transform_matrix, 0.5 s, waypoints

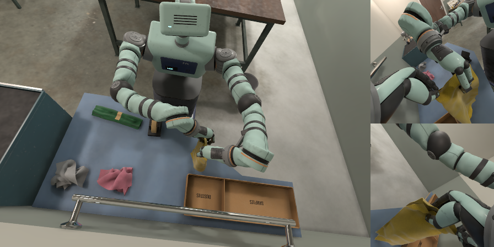R 565 155 244, 13 15 -98, -7 99 14, 0, tips 13 36 102, 18 47 105, 4 48 104. L 627 158 285, -18 0 -98, -3 100 0, 0, tips 13 -36 102, 17 -45 104, 3 -46 104. Base. Camera 810 32 875, -44 5 -90, -11 99 11
right matrix: -0.990 -0.066 0.128 0.565 -0.046 0.987 0.152 0.155 -0.136 0.144 -0.980 0.244; gripper: 0.000; thumb: 0.013 0.036 0.102; index: 0.018 0.047 0.105; middle: 0.004 0.048 0.104
left matrix: -0.984 -0.034 -0.176 0.627 -0.035 0.999 -0.002 0.158 0.176 0.005 -0.984 0.285; gripper: 0.000; thumb: 0.013 -0.036 0.102; index: 0.017 -0.045 0.104; middle: 0.003 -0.046 0.104
base: 0.000 0.000 0.000

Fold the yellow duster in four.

right thumb: 0.013 0.041 0.100; index: 0.017 0.043 0.103; middle: 0.004 0.046 0.104
left thumb: 0.014 -0.041 0.101; index: 0.018 -0.043 0.103
